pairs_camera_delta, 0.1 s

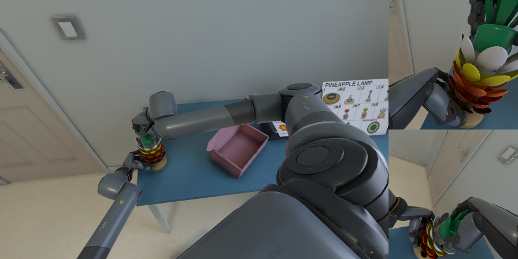R -180 24 679, 0 65 76, -80 -46 39, 41, tips 15 18 123, 26 75 124, 6 75 124, -15 69 121. L -206 138 788, 59 14 79, 61 57 -55, 43, tips 18 -4 123, 27 -84 125, 6 -44 73, -13 -41 65. Base. Head -35 50. Camera 720, 0 -64 -76

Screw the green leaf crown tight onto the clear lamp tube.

R: position x=-2 y=+0 z=+3 rotation rx=-0.5 ry=+16.8 rz=+19.6 grip=-15 thumb thumb_x=+3 thumb_y=+22 thumb_z=-5 index index_x=-1 index_y=-16 index_z=-3 middle middle_x=+0 middle_y=-9 middle_z=-2 ring ring_x=+0 ring_y=+0 ring_z=+0 | L: position x=+0 y=+13 z=+11 rotation rx=-2.5 ry=+0.0 rz=-0.2 grip=-1 thumb thumb_x=-1 thumb_y=-2 thumb_z=+0 index index_x=+0 index_y=+0 index_z=+0 middle middle_x=+0 middle_y=+0 middle_z=+0 ring ring_x=+0 ring_y=+0 ring_z=-1 | head pan=+0.2 tilt=+0.0
